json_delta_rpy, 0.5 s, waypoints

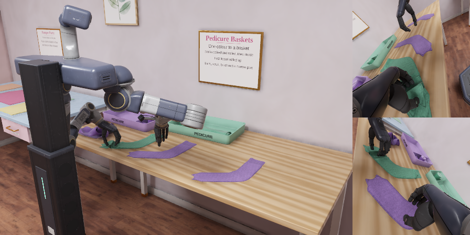R 427 -100 87, 0 1 -100, 71 70 1, 35, tips 15 22 124, 21 72 125, 4 71 125, -12 71 121, -28 74 109. L 375 218 19, 0 -7 -100, -58 81 -6, 34, tips 16 -22 124, 21 -71 125, 4 -72 125, -13 -67 122, -28 -69 109. Base. Camera -740 -1130 751, 75 58 -32, 61 -79 -2

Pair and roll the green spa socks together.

{"right": {"position": {"x": 0.0, "y": -0.1, "z": 0.0}, "thumb": {"thumb_x": 0.0, "thumb_y": 0.1, "thumb_z": 0.0}, "index": {"index_x": 0.5, "index_y": 0.9, "index_z": -0.4}, "middle": {"middle_x": 0.0, "middle_y": 0.8, "middle_z": -0.2}, "ring": {"ring_x": 0.0, "ring_y": 0.1, "ring_z": 0.0}, "little": {"little_x": 0.1, "little_y": 0.1, "little_z": 0.0}}, "left": {"position": {"x": -17.1, "y": 23.4, "z": 15.6}, "rotation": {"roll": -0.1, "pitch": -0.1, "yaw": 0.1}, "grip": 0.37, "thumb": {"thumb_x": -1.0, "thumb_y": 0.1, "thumb_z": 0.0}, "index": {"index_x": 0.0, "index_y": -1.5, "index_z": 0.0}, "middle": {"middle_x": 0.0, "middle_y": -0.1, "middle_z": 0.0}, "ring": {"ring_x": 0.0, "ring_y": -6.1, "ring_z": 0.0}, "little": {"little_x": 1.0, "little_y": -5.5, "little_z": 0.0}}}
